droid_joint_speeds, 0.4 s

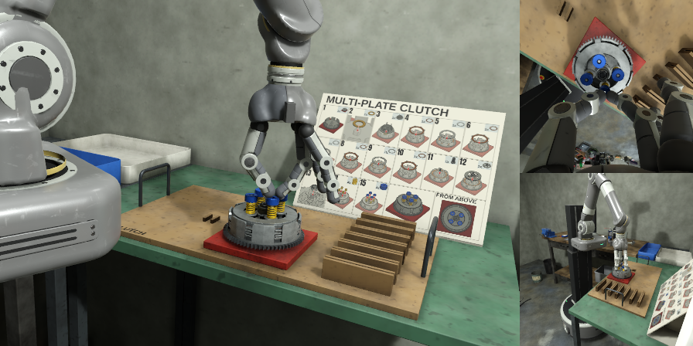R joints -13 15 -13 124 -8 48 17, 484 8 134, 0 0 -100, 84 -55 0, 0, tips 0 -13 176, 30 95 176, 0 10 178, -30 95 176. Torso joints 781. Camera -69 -545 360, 66 71 -25, 74 -66 7

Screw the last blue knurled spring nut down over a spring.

[-0.31, 0.02, -0.35, 0.01, 0.13, 0.03, 1.83, 1.00, 0.000, 0.000, 0.000, 0.000, 0.000, 0.000, 0.000, 0.000, 0.000, 0.000, 0.000, 0.000, 0.000]
